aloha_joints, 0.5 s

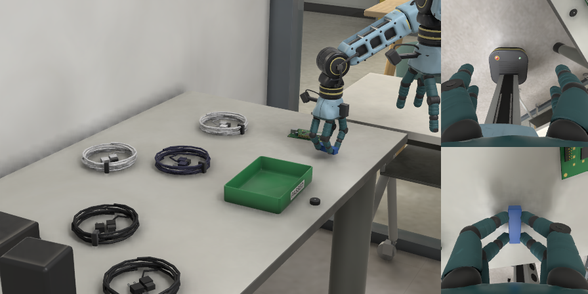R joints 37 100 -64 100 -87 62 -32, 341 -534 30, 0 0 -100, -84 -55 0, 12, tips 19 -14 130, 19 15 131, -19 14 131, -19 -14 131. L joints 109 6 -83 97 -70 96 3, 343 -65 283, 0 0 -100, 0 -100 0, 112, tips 19 66 131, 19 -66 131, -19 -66 131, -19 66 131. Torso joints 598. Camera 1026 1110 743, -22 -90 -38, -97 23 1
[1.907, 0.113, -1.448, 1.692, -1.218, 1.683, 0.050, 1.00, 0.019, 0.066, 0.131, 0.019, -0.066, 0.131, -0.019, -0.066, 0.131, -0.019, 0.066, 0.131, 0.641, 1.740, -1.114, 1.746, -1.513, 1.089, -0.553, 0.11, 0.019, -0.014, 0.130, 0.019, 0.015, 0.131, -0.019, 0.014, 0.131, -0.019, -0.014, 0.131, 0.598]

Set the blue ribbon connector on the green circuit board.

[1.906, 0.113, -1.448, 1.692, -1.218, 1.683, 0.049, 1.00, 0.019, 0.066, 0.131, 0.019, -0.066, 0.131, -0.019, -0.066, 0.131, -0.019, 0.066, 0.131, 0.661, 1.713, -1.098, 1.330, -1.349, 1.183, -1.328, 0.00, 0.019, -0.003, 0.125, 0.019, -0.004, 0.123, -0.019, -0.003, 0.123, -0.019, 0.004, 0.123, 0.598]
